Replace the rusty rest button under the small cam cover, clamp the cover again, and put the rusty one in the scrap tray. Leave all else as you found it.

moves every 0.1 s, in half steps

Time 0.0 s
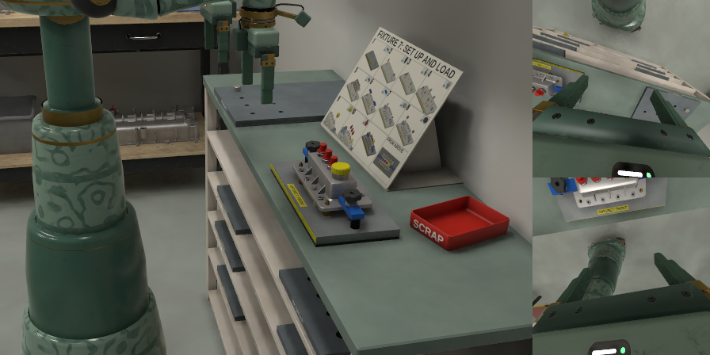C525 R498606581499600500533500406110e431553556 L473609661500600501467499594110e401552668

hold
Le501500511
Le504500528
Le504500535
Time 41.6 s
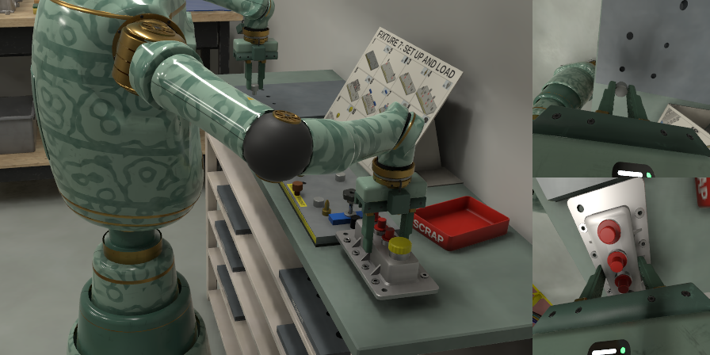C525 R556656524500600500597500526056e508587472 L496646712500600501597500524021e426573727

L536500354
L538500355
L538500355
L538500355499500502500
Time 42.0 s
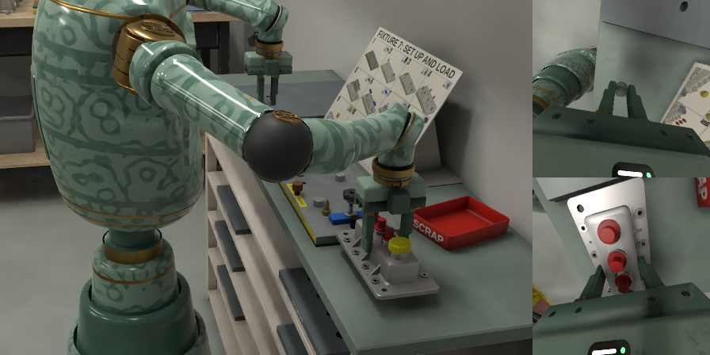C525 R556656524500600500597500526056e508587472 L505646680500600500597500524021e446582727

L537500357e642544466
L537500357
L537498357
L537498359
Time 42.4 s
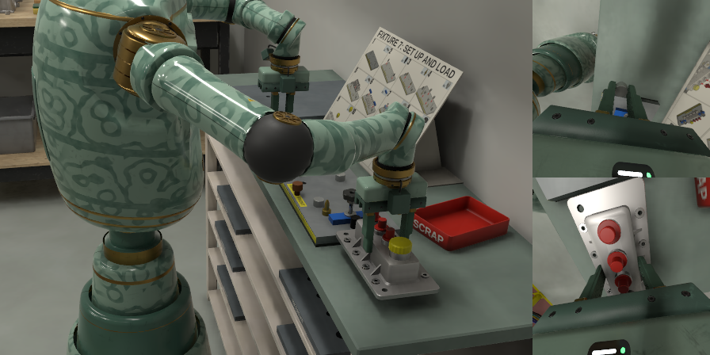C525 R557656524500600500597500526056e508588472 L514646648499600500597501524021e479591716

L537498357
L540498355
L538502359501500498500e594510376
L532514374
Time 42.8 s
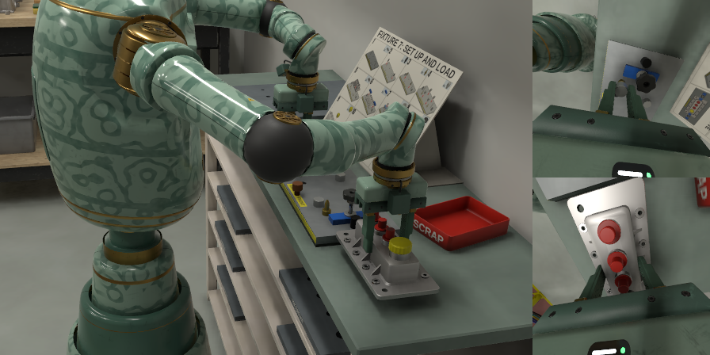C525 R557656524500600500597500526056e508588472 L523647617499600501597500524021e504593690

L525528397
L515542442496500499500
L506548481
L501536498
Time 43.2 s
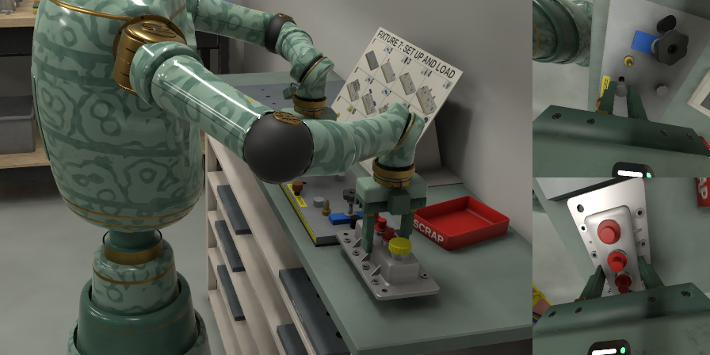C525 R557656524500600500597500526056e508587472 L525656606499600500597500523021e509599676

L499516502
L499504502
hold
hold
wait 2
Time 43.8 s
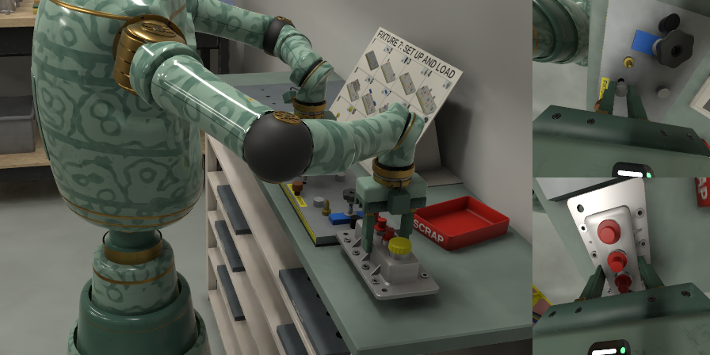C525 R557656524500600500597500526056e508587472 L526657606500600500597500524021e509600677

hold
hold
L498498501
hold
L498498501
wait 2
L498500501
L498502501
L498504501
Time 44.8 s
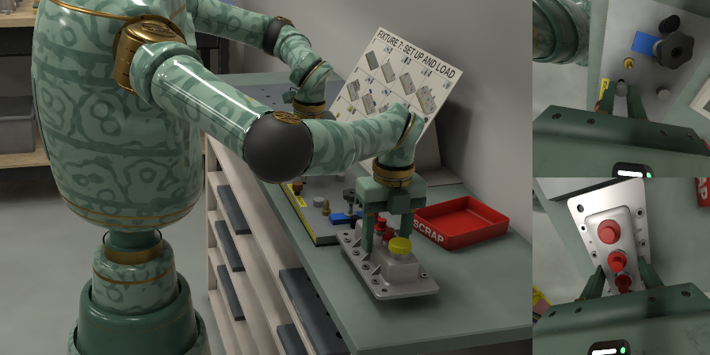C525 R557656524500600500597500526056e508587472 L525657606500600500597500524021e509601677

L499506502
L499508502
L498510499
L498510499
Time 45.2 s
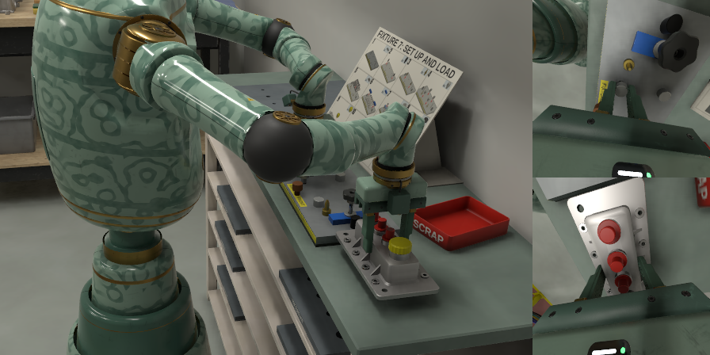C525 R557656524500600500597500526056e508587472 L525659606500600500597500524021e508602677

L498510501
L498510501
L498510499
L498508499
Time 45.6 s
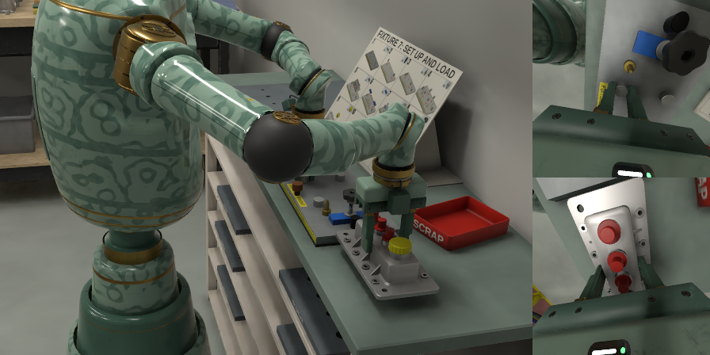C525 R557656524500600500597500526056e508587472 L525662606500600500597500524021e507604677

L498506501
hold
hold
L498498499
hold
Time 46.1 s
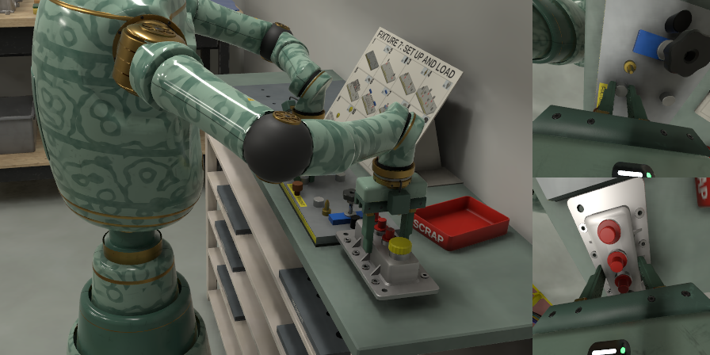C525 R556656524500600500597500526056e508587472 L525662606500600500597500524021e507604677

hold
hold
L498500501500500500517
hold
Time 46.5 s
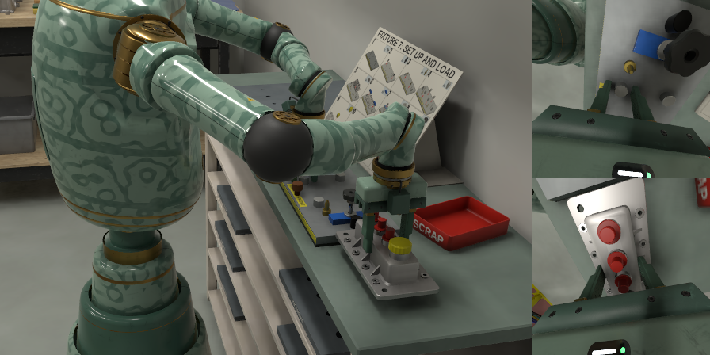C525 R556656524500600500597500526056e508587472 L525662606500600500597500524038e507604677

hold
L500498500
R492492500 L500492500
R473484494 L498480501
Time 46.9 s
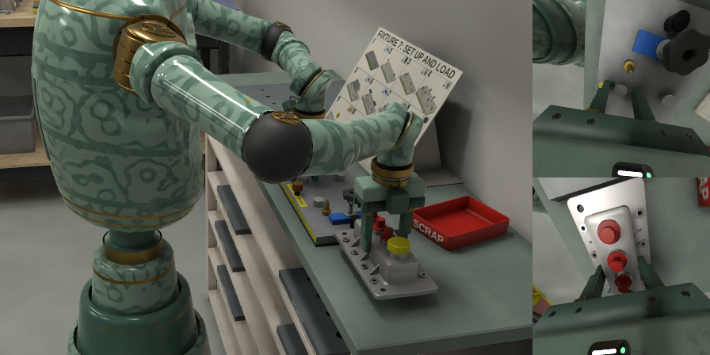C525 R555655524500600500597500526056e507587471 L525661606499600500597501524038e508604677

R444474485 L498462501
R409462477 L499434504
R399460482 L497420518
R426470503501500502500 L493428550
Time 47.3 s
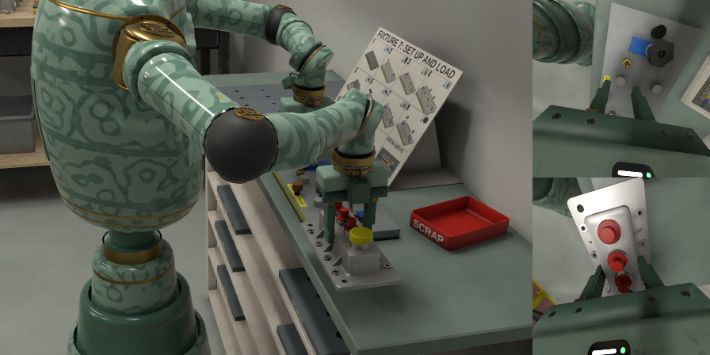C525 R537648520501600500597499525056e496583463 L525647609500600500597500524038e510594679

R455484539 L494448582500500500500
R468492586 L493476598e456488585
R468494620 L492494604500500500540e442502587
R464496631 L491500606500500500540e436500581
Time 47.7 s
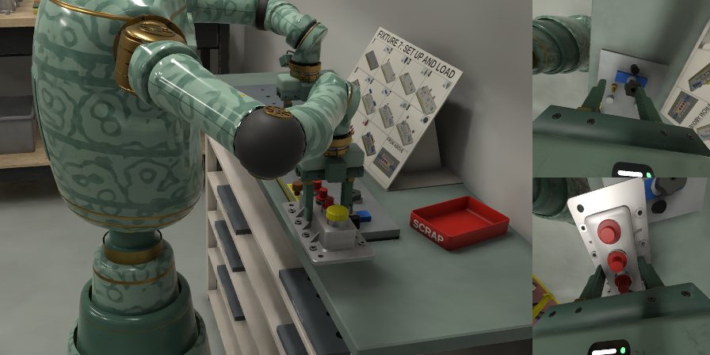C525 R530648540500600500597500525056e505585469 L524642631501600500597499523067e501590697

R464496633 L491498600499500502540e431500575
R465494629500498500500 L492500583
R464494631 L494500561502500501500
R466496632 L497500530
